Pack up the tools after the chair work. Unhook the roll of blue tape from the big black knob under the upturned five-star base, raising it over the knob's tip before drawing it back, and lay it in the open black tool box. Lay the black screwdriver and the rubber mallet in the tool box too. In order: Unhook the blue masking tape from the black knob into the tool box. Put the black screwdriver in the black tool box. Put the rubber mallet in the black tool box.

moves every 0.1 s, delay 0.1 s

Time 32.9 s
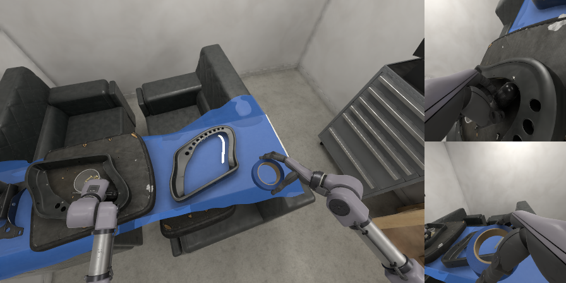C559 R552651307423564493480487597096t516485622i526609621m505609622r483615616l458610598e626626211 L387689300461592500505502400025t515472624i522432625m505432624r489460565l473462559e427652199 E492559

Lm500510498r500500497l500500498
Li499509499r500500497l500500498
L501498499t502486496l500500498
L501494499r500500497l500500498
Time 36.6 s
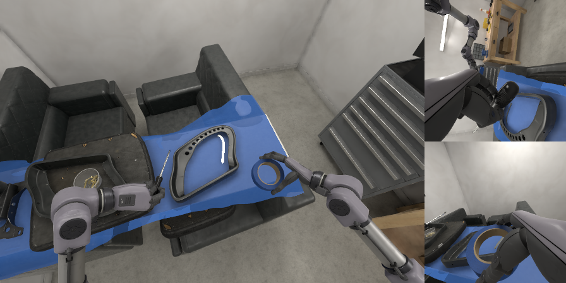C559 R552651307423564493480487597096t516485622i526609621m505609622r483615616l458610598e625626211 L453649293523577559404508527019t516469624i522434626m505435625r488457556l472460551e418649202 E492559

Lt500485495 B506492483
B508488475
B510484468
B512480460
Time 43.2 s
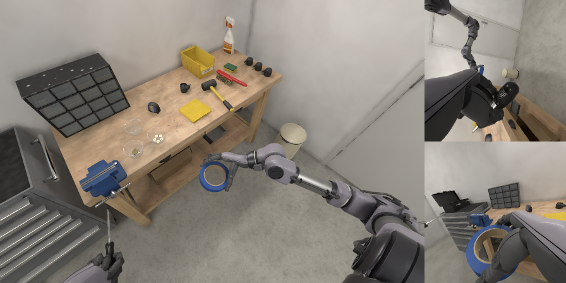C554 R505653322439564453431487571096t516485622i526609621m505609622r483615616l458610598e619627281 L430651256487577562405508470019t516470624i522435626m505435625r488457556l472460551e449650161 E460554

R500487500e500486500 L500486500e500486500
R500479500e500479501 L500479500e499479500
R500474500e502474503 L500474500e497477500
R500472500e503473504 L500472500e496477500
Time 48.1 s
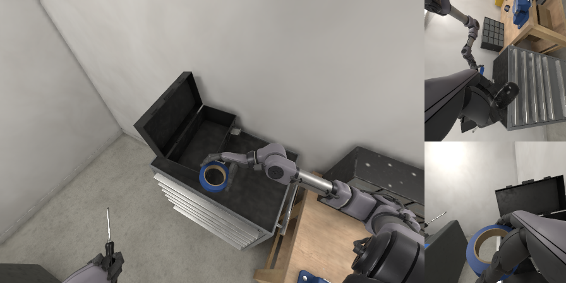C554 R505653322439564453431487571096t516485622i526609621m505609622r483615616l458610598e621627277 L430651256487577562405508470019t515470624i522435625m505436625r488457556l472460551e449650160 E460554

B539498537
B532498532
B527497527
B521498521
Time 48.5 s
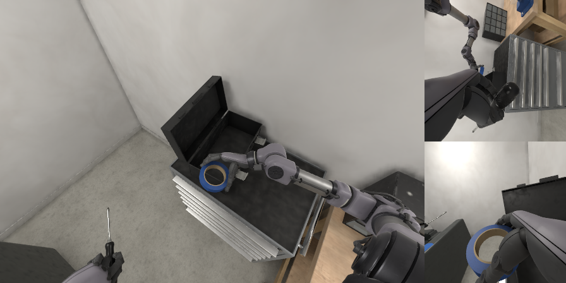C554 R505653322439564453431487571096t516485622i526609621m505609622r483615616l458610598e620628279 L430651256487577562405508470019t515470624i522435625m505436625r488457556l472460551e449650160 E460554

B516498515
B509499509
hold
hold
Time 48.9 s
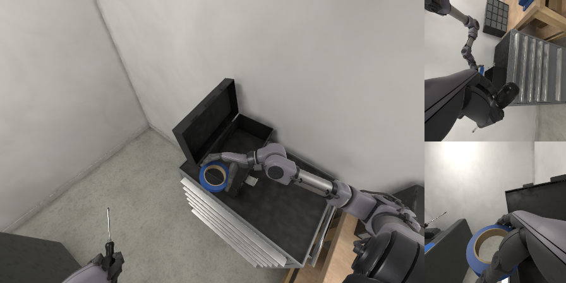C554 R505653322439564453431487571096t516485622i526609621m505609622r483615616l458610598e619627280 L430651256487577562405508470019t515470624i522435625m505436625r488457556l472460551e449650161 E460554

hold
hold
R502501511500503498500
R505504523501506495500
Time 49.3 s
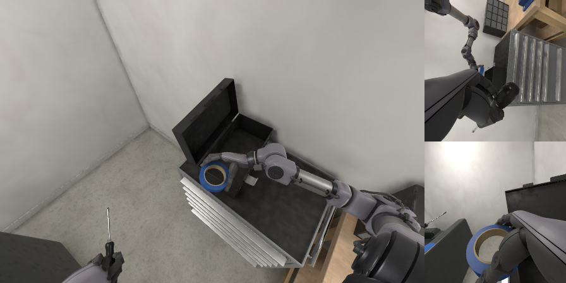C554 R505653322439564453431487571096t516485622i526609621m505609622r483615616l458610598e619627281 L430651256487577562405508470019t515470624i522435625m505436625r488457556l472460551e449650161 E460554

R509506539501511491500
R512508551501515488500
R516509559501520487500
R519509562501523487500
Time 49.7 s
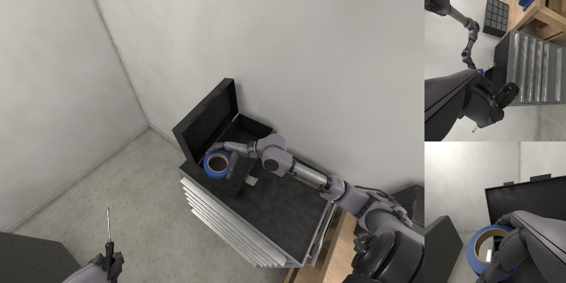C554 R509656339442573464443495582096t516485622i526609621m505609622r483615616l458610598e616628284 L430651256487577562405508470019t515470624i522435625m505436625r488457556l472460551e449650161 E460554

R522508559500524488500
R524507558499526489500
R528505557499528489500
R530504553499529490500
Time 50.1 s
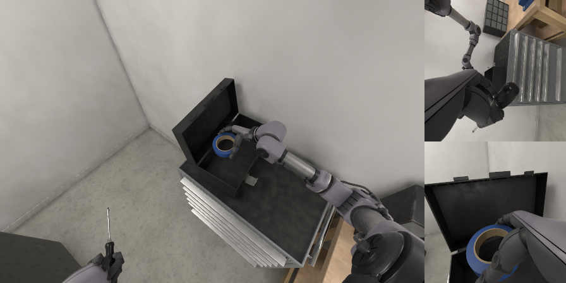C554 R518659364445582483474503597096t516485622i526609621m505609622r483615616l458610598e608632288 L430651256487577562405508470019t515470624i522435625m505436625r488457556l472460551e449650161 E460554

R531503550499530491500
R530503546500530493500
R528503543500530495500
R526504538501528496500
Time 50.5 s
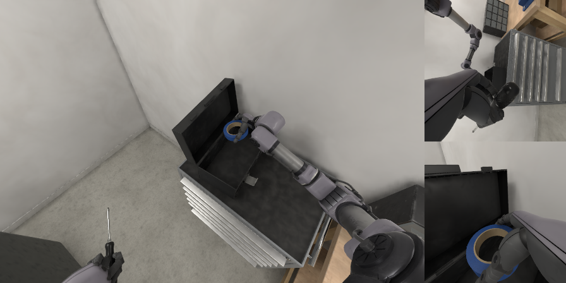C554 R531661385451587503516506599096t516485622i526609621m505609622r483615616l458610598e598636292 L430651256487577562405508470019t515470624i522435625m505436625r488457556l472460551e449650161 E460554

R520510529501522497500
R513518520501516498500
R508526512500509499500
R504531507
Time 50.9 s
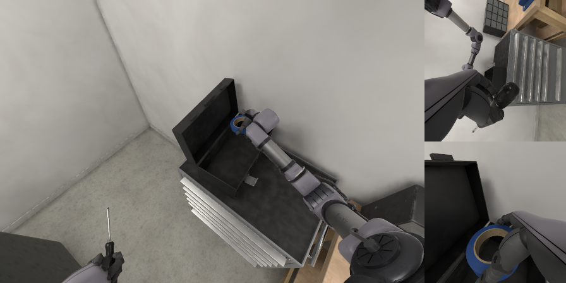C554 R539666397457589517543504590096t516485622i526609621m505609622r483615616l458610598e588638294 L430651256487577562405508470019t515470624i522435625m505436625r488457556l472460551e449650161 E460554

R503534504
R502533503
R502531503
R501527502
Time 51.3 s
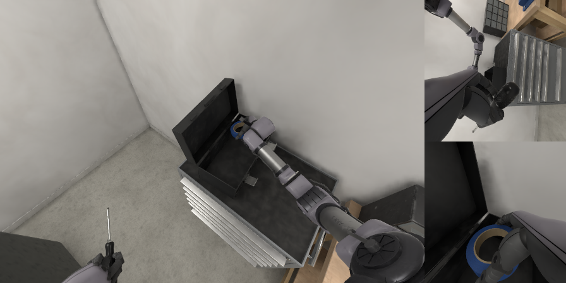C554 R540680399457589517544504590096t516485622i526609621m505609622r483615616l458610598e583641292 L430651256487577562405508470019t515470624i522435625m505436625r488457556l472460551e449650161 E460554

R501523502
R501522501
R501521501
R500521501
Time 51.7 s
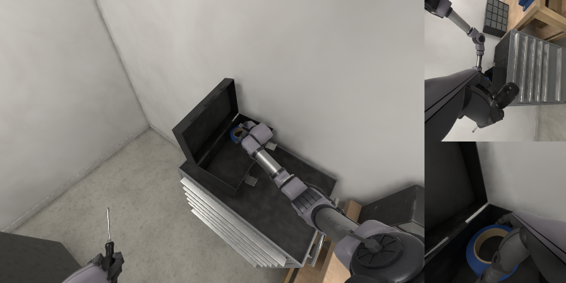C554 R541689399457589517544504590096t516485622i526609621m505609622r483615616l458610598e579642292 L430651256487577562405508470019t515470624i522435625m505436625r488457556l472460551e449650161 E460554

R501519501
R501518501
R500514501
R500510501
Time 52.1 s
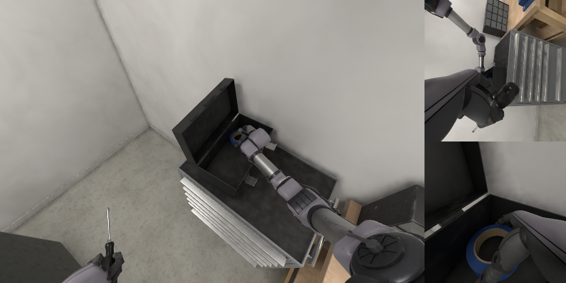C554 R541698399457589517544504590096t516485622i526609621m505609622r483615616l458610598e576643291 L430651256487577562405508470019t515470624i522435625m505436625r488457556l472460551e449650161 E460554

R500505501
R501502500
hold
hold
R500500500
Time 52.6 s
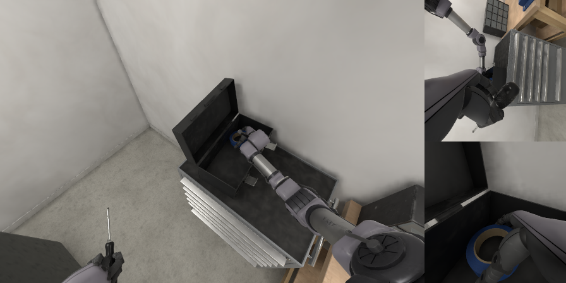C554 R541700400457589517544504590096t516485622i526609621m505609622r483615616l458610598e574643292 L430651256487577562405508470019t515470624i522435625m505436625r488457556l472460551e449650161 E460554

R500502500
R500504500
R500506500
R500506500
R500506500
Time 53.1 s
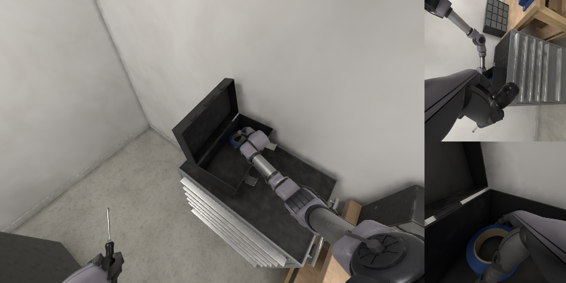C554 R541701400457589517544504590096t516485622i526609621m505609622r483615616l458610598e574643292 L430651256487577562405508470019t515470624i522435625m505436625r488457556l472460551e449650161 E460554

R500505501
R500506500
R500506500
R500507500
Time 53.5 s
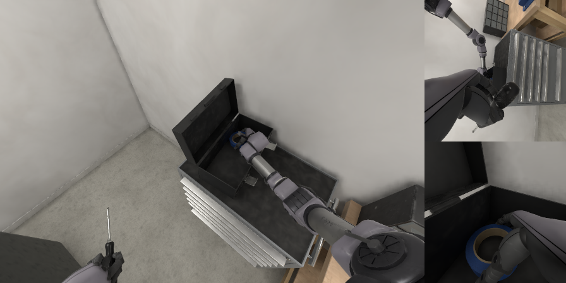C554 R541704400457589517544504590096t516485622i526609621m505609623r483615616l458610598e573643292 L430651256487577562405508470019t515470624i522435625m505436625r488457556l472460551e449650161 E460554

R500500500
Ri499494502m500493501
Li500508497
Ri499493502
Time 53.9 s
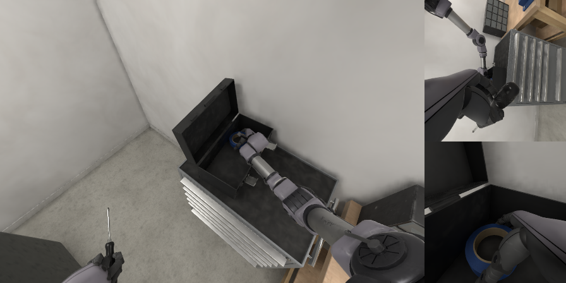C554 R541704400457589517544504590096t516485622i526609621m505609623r483615616l458610598e572643292 L430651256487577562405508470019t515470624i522435625m505436625r488457556l472460551e449650161 E460554

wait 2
Rt500512503i499493502m500493501
Rt500505501i500497501m500497500
Rt500499500i500501500m500501500
R500498500r500501499l500501499
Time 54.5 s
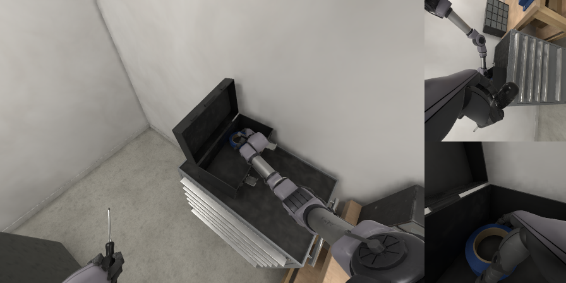C554 R541704400457589517544504590096t517486622i526609621m505610623r483615616l458610598e572643292 L430651256487577562405508470019t515470624i522435625m505436625r488457556l472460551e449650161 E460554

R500494500i500501499m500501499
R500486500t501500500
R499479499t500501500
R499473499t500497499i500503499m500502499r500501500l499503498
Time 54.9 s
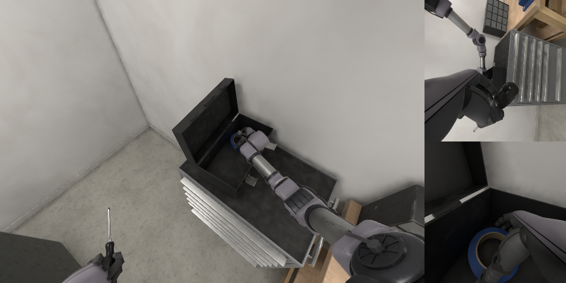C554 R541700400457589517544504590096t517484622i527611620m505611622r483616615l459609599e574643292 L430651256487577562405508470019t515470624i522435625m505436625r488457556l472460551e449650161 E460554

R499469498t499495498i501505498m500505498r500502500
R499465498t499493497i501505498m500507497r500502499l499503497
R498463497500500500500t499495497i500504498m500506497l499503497
R498460496
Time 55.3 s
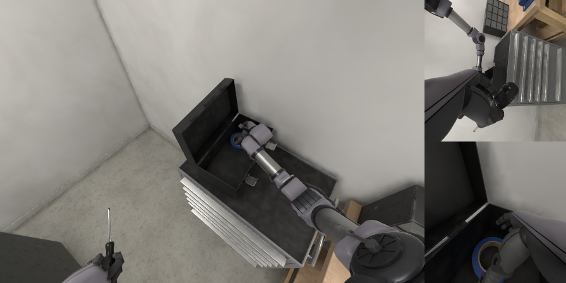C554 R541687399457589517544504589096t516478619i527615618m505616619r483618615l458612596e579643291 L430651256487577562405508470019t515470624i522435625m505436625r488457556l472460551e449650161 E460554

R497456496t499498498i500502499l500502499
R497457493502499499500
R497461490505497498500
R497468483510494495500
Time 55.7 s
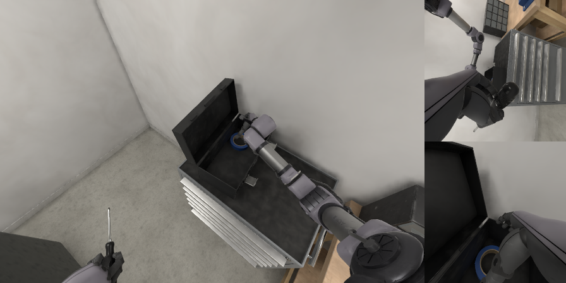C554 R539670396458589519544501590096t515476617i527617617m505619618r483618614l458614594e585641292 L430651256487577562405508470019t515470624i522435625m505436625r488457556l472460551e449650161 E460554

R496477477515491492500t500499500
R494484469519488490500
R491485462521485490500
R489483456522484490500
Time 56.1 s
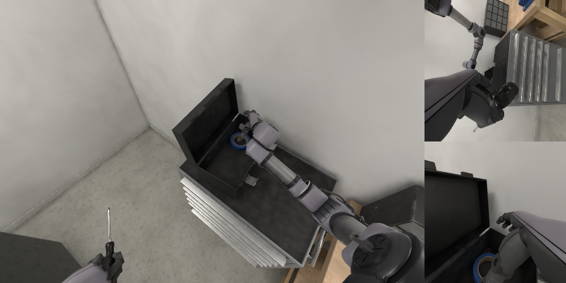C554 R538660387465588534530477592096t515475617i527618617m505619618r483618614l458614595e593642284 L430651256487577562405508470019t515470624i522435625m505436625r488457556l472460551e449650161 E460554

R488480451522483491500
R486477447521482492500
R486475445520482492500
R486474444519483492500
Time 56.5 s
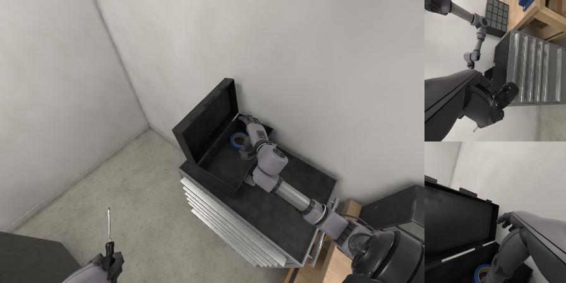C554 R533651367466579551504447584096t515475617i527618617m505619618r483618614l458614595e604644268 L430651256487577562405508470019t515470624i522435625m505436625r488457556l472460551e449650161 E460554

R486474443517483493500
R487474443516483494500 Lt500484495i500508498
R488475447514485494500
R490479457512488495500
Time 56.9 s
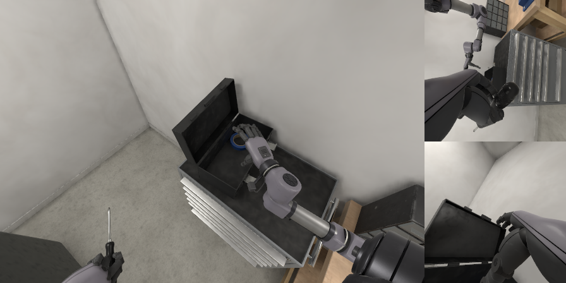C554 R528639344461569561480429567096t515475617i527618617m505619618r483618614l458614595e614640252 L430651256487577562405508470019t515470624i522435625m505436625r488457556l472460551e449650161 E460554

R492485468508491497500
R496492481505494498500
R498498493
hold
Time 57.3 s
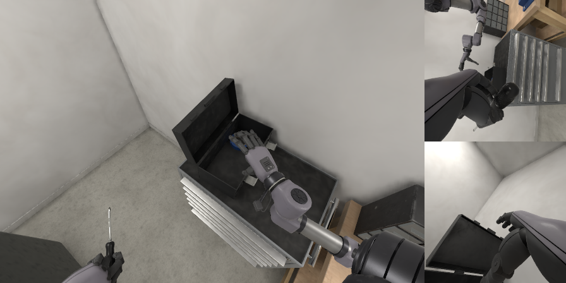C554 R525633333458564564470423557096t515475617i527618617m505619618r483618614l458614595e618637243 L430651256487577562405508470019t515470624i522435625m505436625r488457556l472460551e449650161 E460554

hold
hold
R500500500 E509499
Lt502484495i500508498 E531499
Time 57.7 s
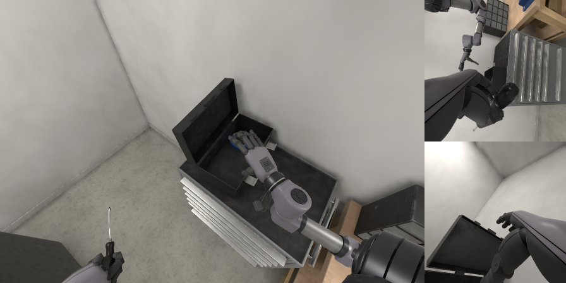C554 R525633333458564564470423557096t515475617i527618617m505619618r483618614l458614595e618637244 L430651256487577562405508470019t515470624i522435625m505436625r488457556l472460551e449650161 E460554

E563498
E597496
E626495
E647494
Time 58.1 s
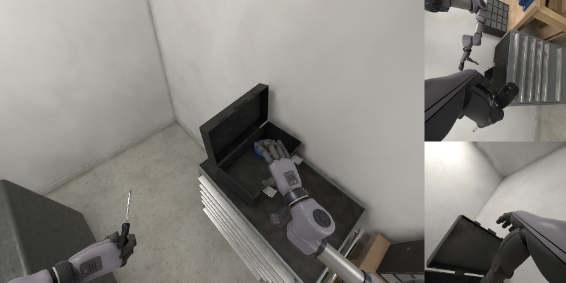C553 R550634323476564573485423562096t515475617i527618617m505619618r483618614l458614595e617637213 L438651274504577563400508496019t515470624i522435625m505436625r488457556l472460551e432650177 E475554

E658494
E658494
E647494
E626495
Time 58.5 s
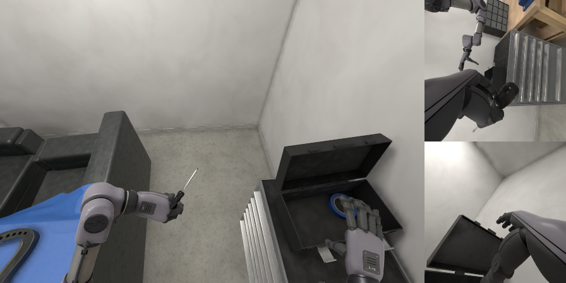C552 R590634284518564575521423561096t515475617i527618617m505619618r483618614l458614595e588637155 L469651301537577552414508550019t515470624i522435625m505436625r488457556l472460551e412650222 E507553

E595496
E559498
hold
hold
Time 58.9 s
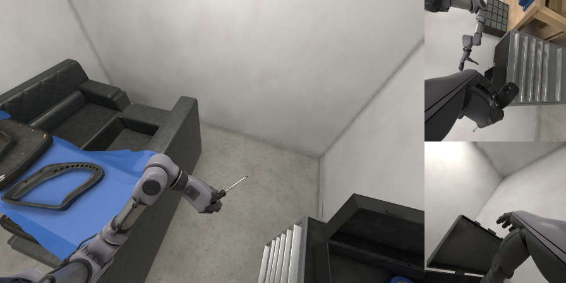C551 R603634238550564558546423545096t515475617i527618617m505619618r483618614l458614595e543638124 L503651308556577529446508583019t515470624i522435625m505436625r488457556l472460551e417651264 E534552

hold
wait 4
B500500497
B499499490
B498499481
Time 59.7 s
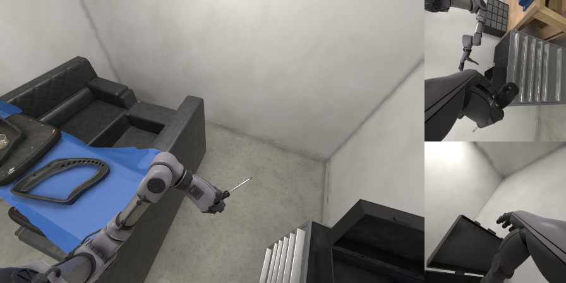C551 R604634235552564557547423543096t515475617i527618617m505619618r483618614l458614595e540638123 L505651308557577528448508585019t515470624i522435625m505436625r488457556l472460551e418651266 E535551

B497498473
B496498466
B495497459
B494497451
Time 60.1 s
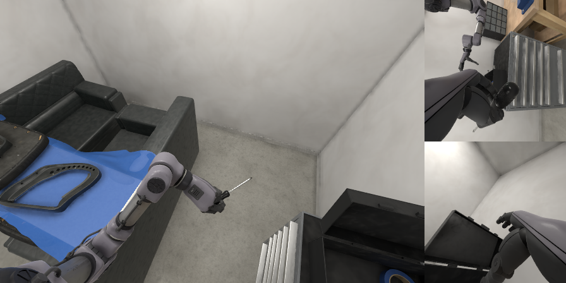C551 R604634235552564557547423543096t515475617i527618617m505619618r483618614l458614595e540638123 L505651308557577528448508585019t515470624i522435625m505436625r488457556l472460551e418651266 E535551

B494496445
B493496439
B492496433
B492496429
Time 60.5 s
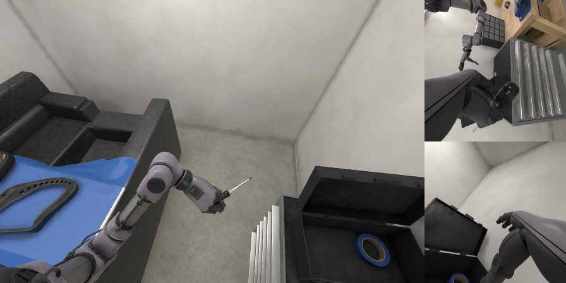C551 R604634235551564557547423543096t515475617i527618617m505619618r483618614l458614595e540638122 L505651308557577528448508585019t515470624i522435625m505436625r488457556l472460551e418651266 E535551

B491495423
B491495419
B490495416
B490495415
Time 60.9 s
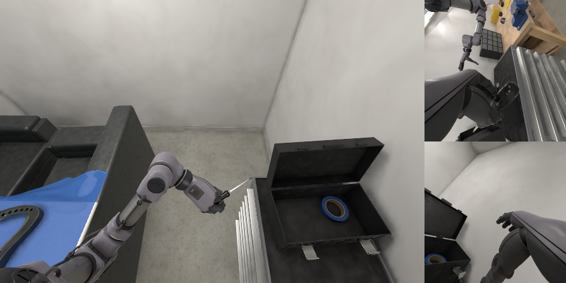C551 R604634235551564557547423543096t515475617i527618617m505619618r483618614l458614595e541638122 L505652308557577528448508585019t515470624i522435625m505436625r488457556l472460551e418651266 E535551

R500500500500500500500 B490494413
R500500500 B490494411
B490494412
B490495412
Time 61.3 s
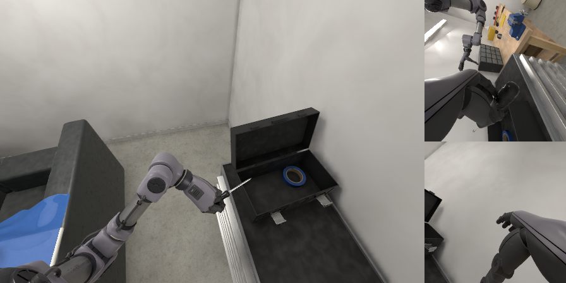C551 R604634235551564557547423544096t515475617i527618617m505619618r483618614l458614595e541637122 L505652308557577528448508585019t515470624i522435625m505436625r488457556l472460551e418651266 E535551

B490495414
B490495415
B490495418
B491495423
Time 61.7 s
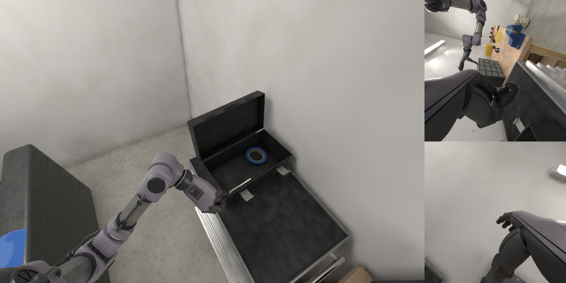C551 R603634236551564557547423544096t515475617i527618617m505619618r483618614l458614595e541638122 L505652308557577528448508585019t515470624i522435625m505436625r488457556l472460551e418651266 E535551

B492495427
B492496432
B493496439
B493497445
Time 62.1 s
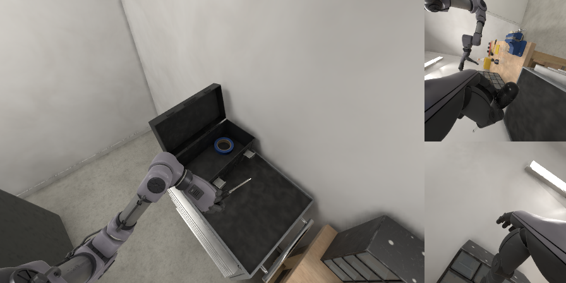C551 R603634236551564557547423544096t515475617i527618617m505619618r483618614l458614595e541638123 L505652308557577528448508585019t515470624i522435625m505436625r488457556l472460551e418651266 E535551

B495497452
B495497458
B496497465
B497498473
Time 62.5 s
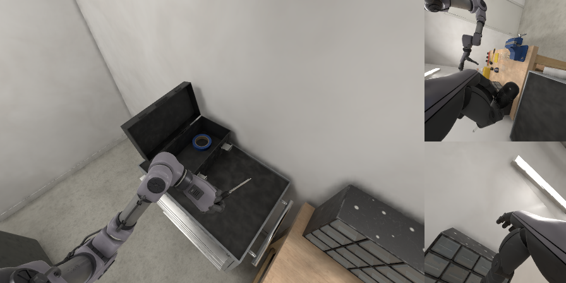C551 R603634235551564557547423544096t515475617i527618617m505619618r483618614l458614595e540638123 L505652308557577528448508585019t515470624i522435625m505436625r488457556l472460551e418651266 E535551

B498499481
B499500490
hold
hold
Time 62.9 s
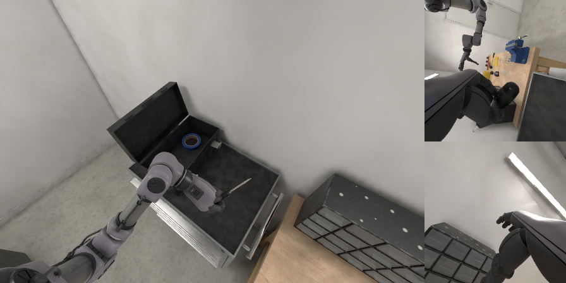C551 R603634236551564557547423543096t515475617i527618617m505619618r483618614l458614595e540638122 L505651308557577528448508585019t515470624i522435625m505436625r488457556l472460551e418651266 E535551

hold
hold
L498503510499496501500
L496507523497491502500
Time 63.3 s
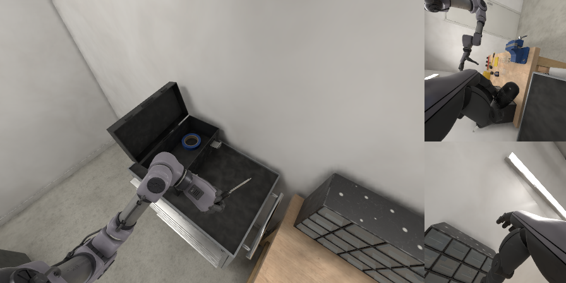C551 R603634235551564557547423544096t515475617i527618617m505619618r483618614l458614595e540638123 L505651308557577528448508585019t515470624i522435625m505436625r488457556l472460551e418651266 E535551

L493511540496484504500
L489514552496479505500t502483495i500507498
L485514559496476505500
L481514562496475505500
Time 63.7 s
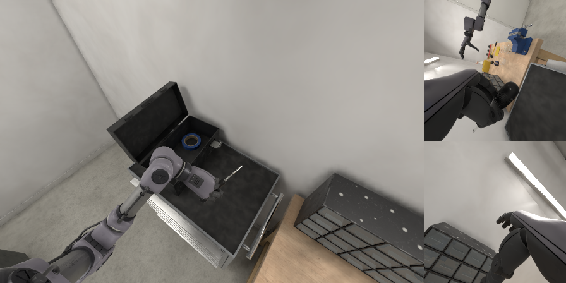C551 R603634235551564557547423543096t515475617i527618617m505619618r483618614l458614595e540638123 L502656323547581534432509572019t515470624i522435625m505436625r488457556l472460551e415648271 E535551

L478512563497475504500
L475510561498476503500
L471508559499476502500
L469506558500476502500
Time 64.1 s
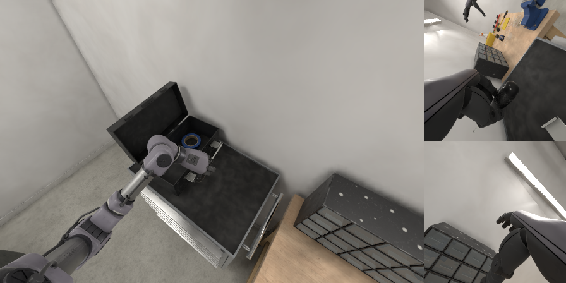C551 R603634235551564557547423543096t515475617i527618617m505619618r483618614l458614595e540638123 L493661348529586542411508545019t516470624i522435625m505436625r488457556l472460551e412643280 E535551

L466504556500477502500
L466501552501478502500
L467500547502481501500
L470500541502483500500
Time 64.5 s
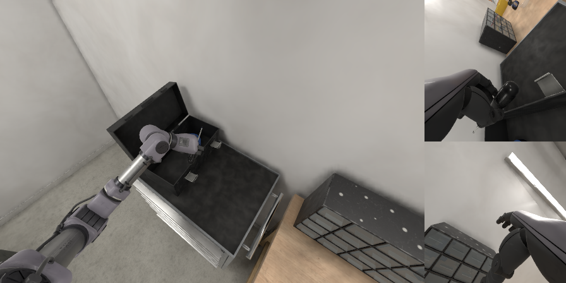C551 R603634235551564557547423543096t515475617i527618617m505619618r483618614l458614595e540638123 L479663371512587548401506514019t516470624i522434625m505436625r488457556l472460551e410638286 E535551

L475505531502487500500
L482512523502490501500
L490523513
L496530508
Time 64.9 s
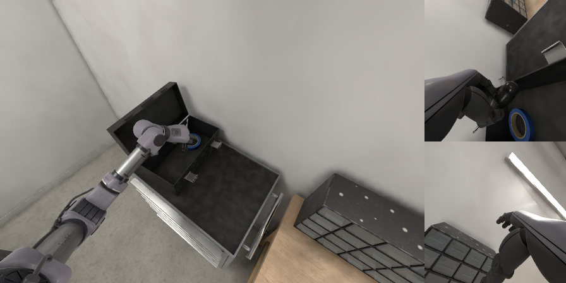C551 R603634235551564557547423544096t515475617i527618617m505619618r483618614l458614595e540638123 L468665385503586551400506495019t516470624i522434625m505436625r488457556l472460551e409636289 E535551

L498534504500499500500
L500533502
L500532502
L500529502
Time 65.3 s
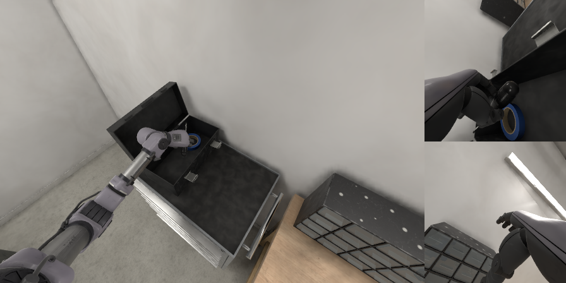C551 R603634235551564557547423544096t515475617i527618617m505619618r483618614l458614595e540638123 L467678388501586551400506493019t516470624i522434625m505436625r488457556l472460551e414639288 E535551

L500525502
L500522501
L500521500
L500521501
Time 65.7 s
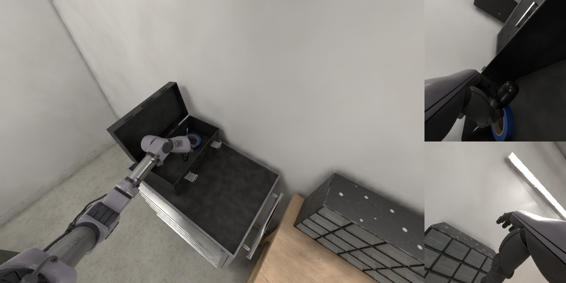C551 R603634235551564557547423543096t515475617i527618617m505619618r483618614l458614595e540638123 L467690388501586551400506493019t516470624i522434625m505436625r488457556l472460551e418640288 E535551

L500520501
L500518501
L500515500
L500511500
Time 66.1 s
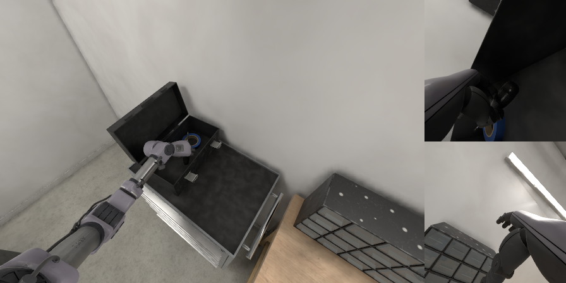C551 R603634235551564557547423543096t515475617i527618617m505619618r483618614l458614595e540638123 L467698389501586551400506493019t516470624i522434625m505436625r488457556l472460551e422641288 E535551

hold
L500501501
hold
hold
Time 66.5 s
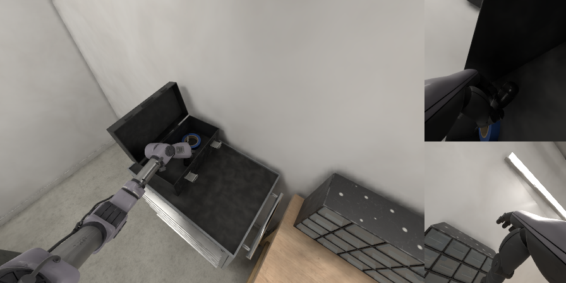C551 R603634235551564557547423543096t515475617i527618617m505619618r483618614l458614595e540638123 L467701389501586552400506493019t516470624i522434625m505436625r488457556l472460551e423641288 E535551

hold
L500502500
L500504500
L500506500
L500506500
